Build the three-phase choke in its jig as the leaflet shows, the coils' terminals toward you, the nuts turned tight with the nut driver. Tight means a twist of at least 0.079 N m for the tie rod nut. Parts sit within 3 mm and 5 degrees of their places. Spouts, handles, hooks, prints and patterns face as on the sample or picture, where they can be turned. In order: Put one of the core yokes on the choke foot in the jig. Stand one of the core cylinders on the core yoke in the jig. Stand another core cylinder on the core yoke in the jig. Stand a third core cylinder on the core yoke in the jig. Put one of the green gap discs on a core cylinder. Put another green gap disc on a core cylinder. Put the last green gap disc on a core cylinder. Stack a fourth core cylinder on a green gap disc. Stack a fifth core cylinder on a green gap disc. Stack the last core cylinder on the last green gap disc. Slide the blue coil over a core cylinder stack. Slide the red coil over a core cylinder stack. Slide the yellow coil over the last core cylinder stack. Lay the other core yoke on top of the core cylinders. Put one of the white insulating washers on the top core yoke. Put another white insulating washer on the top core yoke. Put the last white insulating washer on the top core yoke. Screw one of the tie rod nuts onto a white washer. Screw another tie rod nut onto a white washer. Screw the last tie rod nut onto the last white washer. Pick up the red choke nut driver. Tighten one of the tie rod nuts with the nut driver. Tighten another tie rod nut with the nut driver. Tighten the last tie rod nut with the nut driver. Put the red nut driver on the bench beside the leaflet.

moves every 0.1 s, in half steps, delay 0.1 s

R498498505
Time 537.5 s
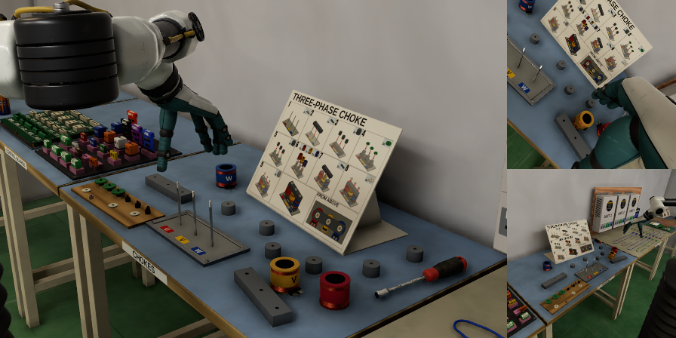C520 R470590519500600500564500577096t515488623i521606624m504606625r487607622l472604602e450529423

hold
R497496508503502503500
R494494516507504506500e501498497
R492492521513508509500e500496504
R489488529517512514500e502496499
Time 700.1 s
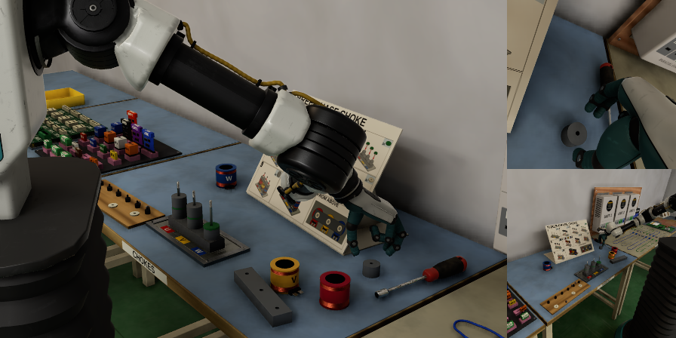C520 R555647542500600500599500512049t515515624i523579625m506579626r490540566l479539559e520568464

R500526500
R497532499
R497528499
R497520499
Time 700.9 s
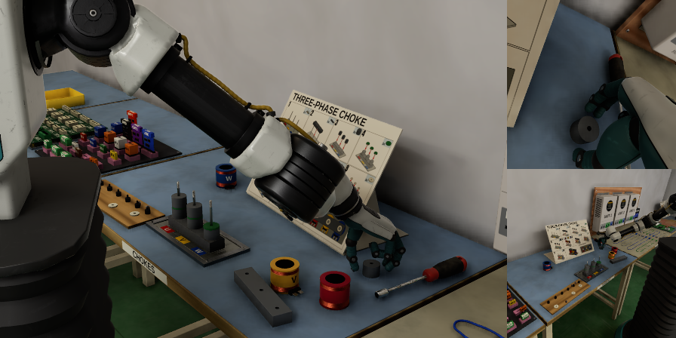C520 R555656542500600500599500512049t515515624i523579625m506579626r490540566l479539559e512579464

hold
Rt500506500i500495500m500494500
hold
Ri500495500m500494500
Rt500504500i500495500m500494500
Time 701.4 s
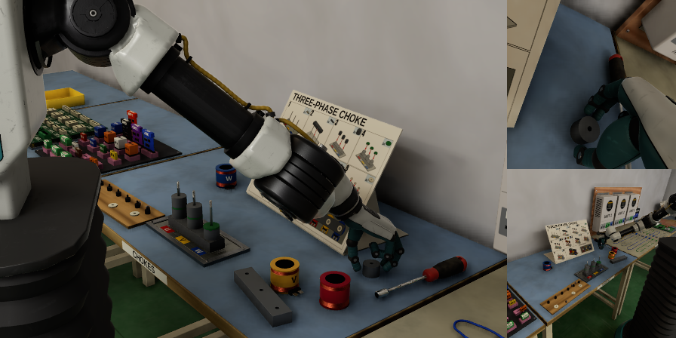C520 R555656542500600500599500512040t515519624i523574625m506574626r490540566l479539559e512579464

Rt500504500i500495500m500494500
Rt500504500i500495500m500494500
Rt500504500i500495500m500494500
Rt500504500i500495500m500500499
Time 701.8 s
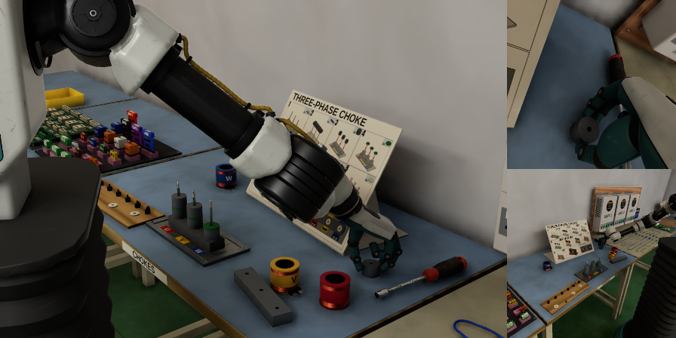C520 R555656542500600500599500512030t515523624i523569625m506568626r490540566l479539559e512579464

Rt500501500i500499500m500498499
Rt501507498i500498499m500495498r500500499
Rt502513497i499495498m500492498r500500497l501500497
hold
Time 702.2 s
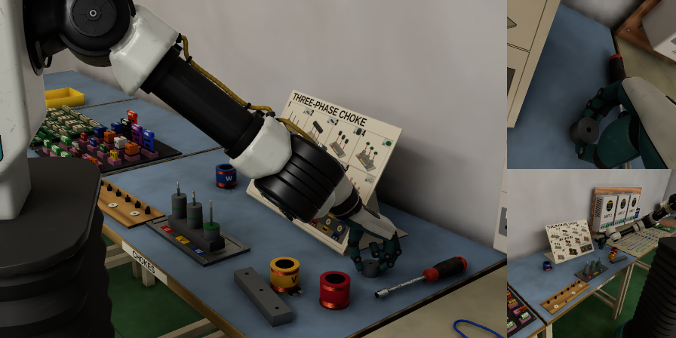C520 R555656542500600500599500512027t515524624i524567625m506566625r490540566l479539559e512579464

Ri499494499r500500497
Rt501513497r500500497l501500497
hold
Rr500500497
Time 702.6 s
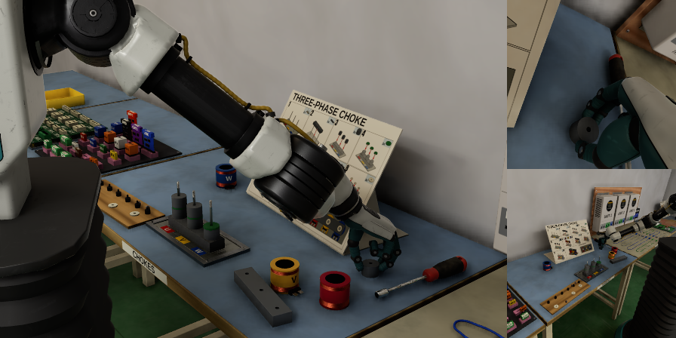C520 R555656542500600500599500512026t515525624i523566625m507565625r490540562l479539555e512579464

Rt501514497i499494498m499493498r500501497l500500498
hold
Ri499493498r500501498l500501498
R498494501t501515496r500501498
R500480500
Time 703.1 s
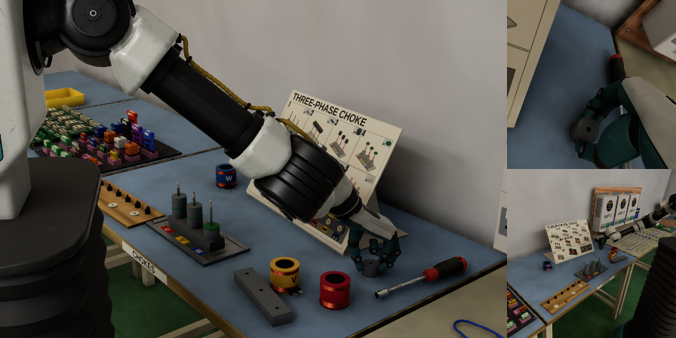C520 R555656542500600500599500512025t515525624i523567625m506565625r490541558l479540552e512579464

R498462501r499501499l500501499
R488446503500494500500i499492498m500493497r499501499
R472438511500486500500t501516496m500492497
R448438521500476500500i499491498r500501499l500501500
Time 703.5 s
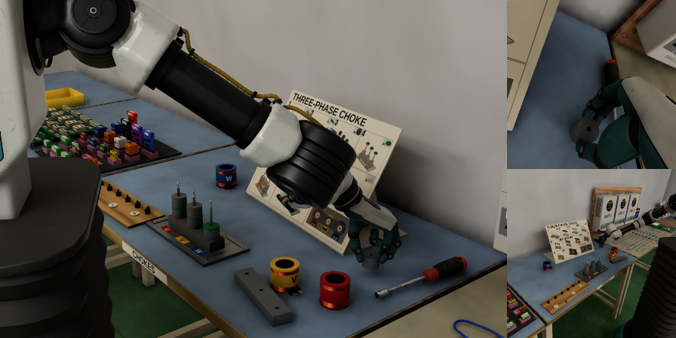C520 R555650543500600500599500513025t515526624i523567625m506565626r490542557l479541551e518572463

R426444530500466500500
R410450534498464501500r500501499
R405452537498464501500
R402454540500464500500
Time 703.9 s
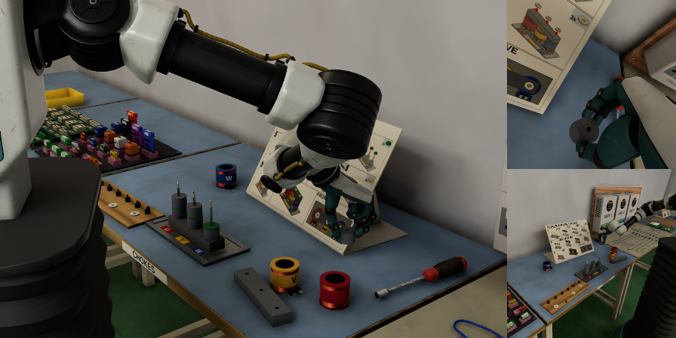C520 R541639548500600500594500534025t515526624i524567625m506565625r490543556l478542551e525556465

R401458538500466500500
R402462540501468502500
R398464542501468502500
R398468542500468500500
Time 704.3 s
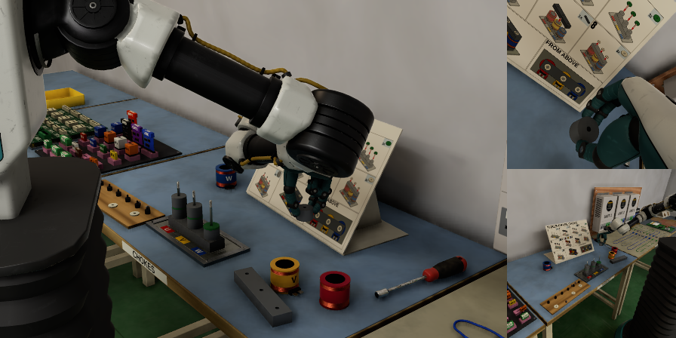C520 R521630556500600500583500556025t515526624i524566625m506565625r490543556l478542551e521566464

R394470542500466500500
R397474540500464500500
R397478540500462500500
R404484539500462500500
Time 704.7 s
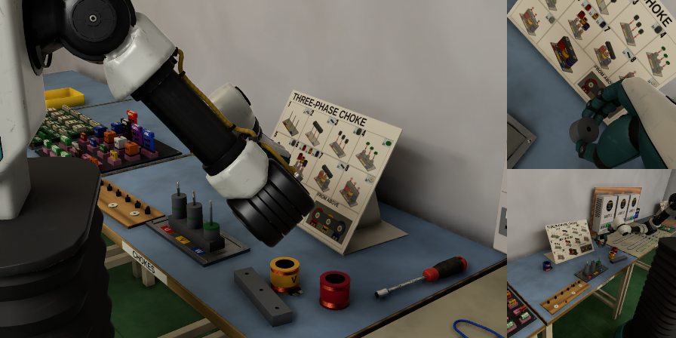C520 R497624565500600500564500577025t515526624i524566625m506565625r490543556l478542551e494596470

R411488536500464500500
R433494526500470500500
R453498517500476500500
R477500508500486500500
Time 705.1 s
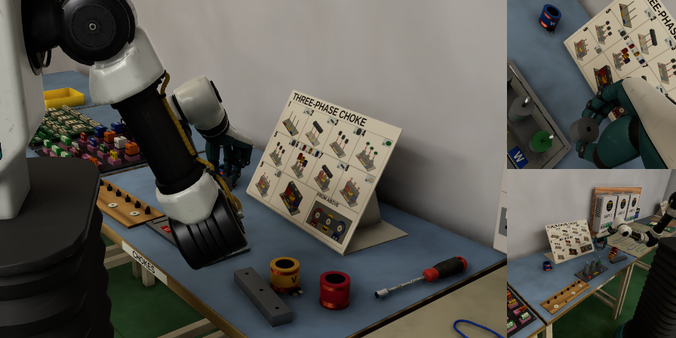C520 R482622572500600500546500589025t515526624i524566625m506565625r490543556l478542551e479604475

R490498502
hold
hold
Rt500516495m501493497
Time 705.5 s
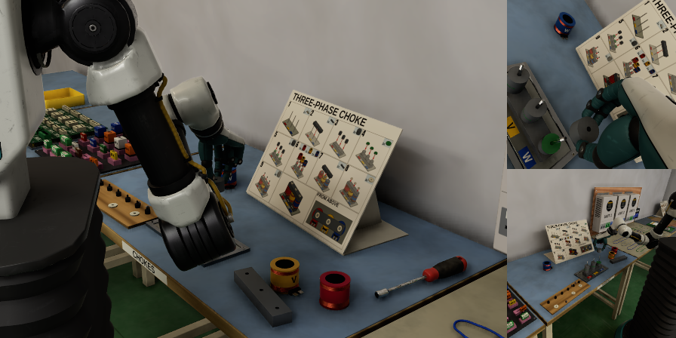C520 R479622573500600500541500591025t515526624i524566625m506565625r490543556l478542551e476604476

hold
hold
hold
R491506495502500499500
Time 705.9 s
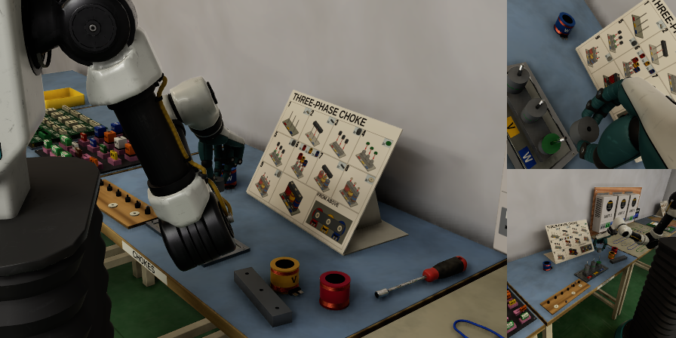C520 R479622573500600500541500591025t513526624i524566625m507565625r490543556l478542551e476604476

R483516492t503516496
R481520491503500497500
R484518494
R489512496
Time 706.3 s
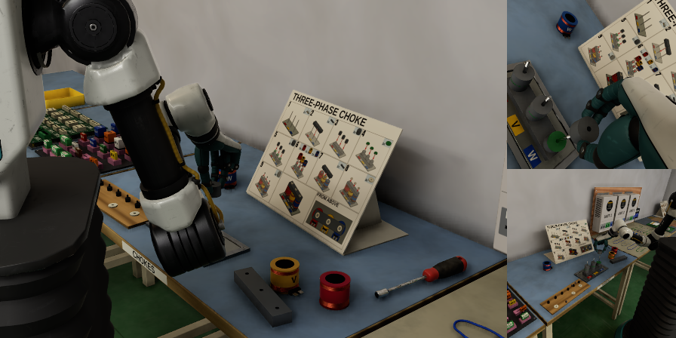C520 R477625572501600502541498591025t514526624i524566625m507565625r490543556l478542551e472606474

R496508500
R500506500
R500504500
R497500499
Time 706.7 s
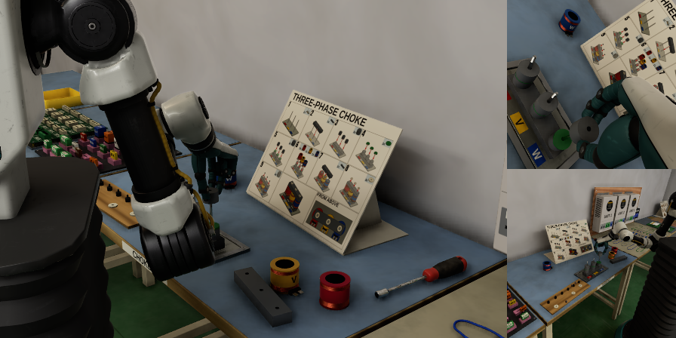C520 R476628571501600502541498591025t514526624i524566625m507565625r490543556l478542551e469607472

hold
hold
hold
R498508501
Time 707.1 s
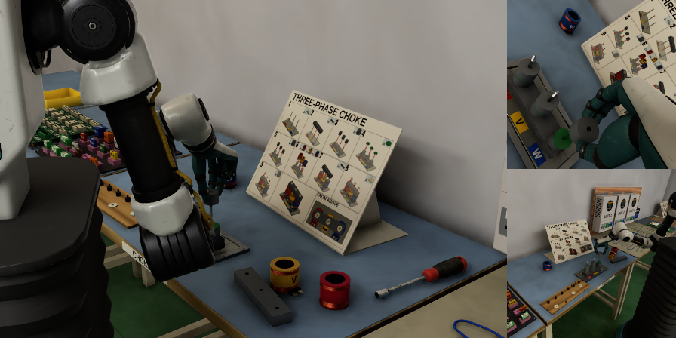C520 R476629571501600502541498591025t514526624i524566625m507565625r490543556l478542551e469607472

R498520501
R497534499
R497540499t503516496i498491497
R497540499
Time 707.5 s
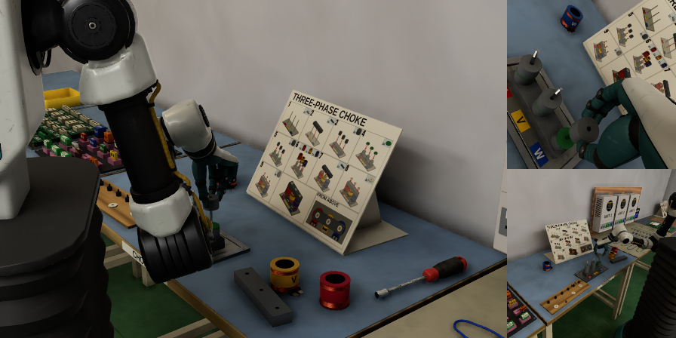C520 R476633571501600502541498591025t514526624i524566625m507565625r490543556l478542551e468607471

R497536499
R497526499
R498516501
hold
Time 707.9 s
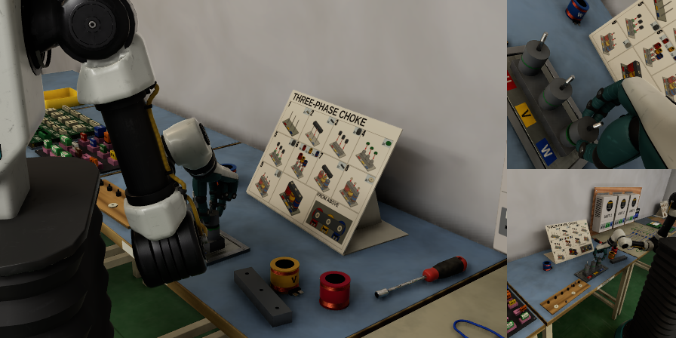C520 R476641571501600502541498591025t515526624i523566625m507565625r490543556l478542551e466608469

hold
R499498498
hold
Rt502512497i499493498m499495498
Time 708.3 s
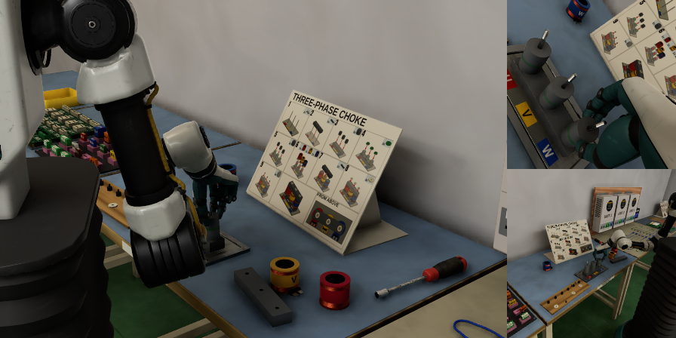C520 R476642571501600502541498591025t515526624i523566625m507565625r490543556l478542551e466608469

Rt501504499i500498499m500498499
Rt500499500i500501500m500501500
Rt500497500i500503500m501503500
Rt500495500i500505500m500505500
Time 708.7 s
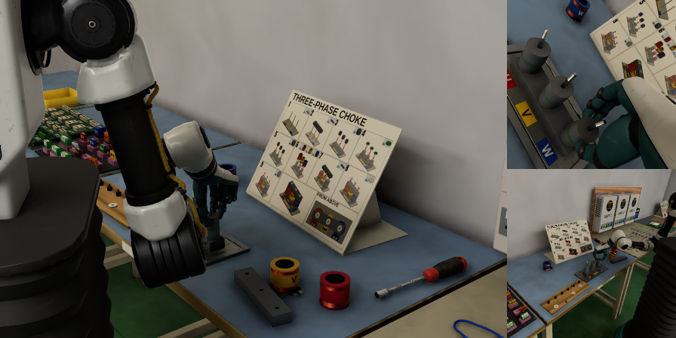C520 R476642571501600502541498591028t515524624i523568625m507566625r490543556l478542551e466608469

Rt500494500i500506500m500509500r500498504l501498502
Rt500497500i500504500m500506500r500499504l500499503
Rm500503500r500498507l501498506
hold
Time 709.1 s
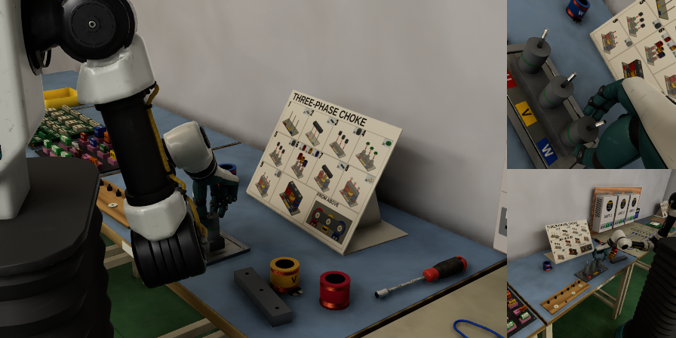C520 R476642571501600502541498591040t515519624i523574625m507574625r490541559l478540554e466608469

Rr500500504l500500503
Rr500500502l500500502
Rr500500502l500500502
hold
R498494501t500494500i500507500m500507500r500500501
